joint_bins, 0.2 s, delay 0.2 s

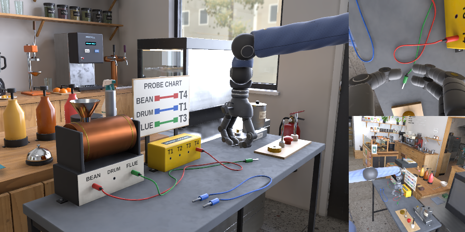R joints 123 42 -124 97 -76 22 147, 801 -336 75, 0 1 -100, 99 -10 0, 20, tips 0 -22 159, 15 21 160, -15 21 160. Torso joints 565. Base. Camera 87 552 397, 76 -63 -19, -64 -77 1

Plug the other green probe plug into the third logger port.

125 130 127 127 128 126 129 33 128 128 128 128 128 128 128 128 128 128 128 128 128
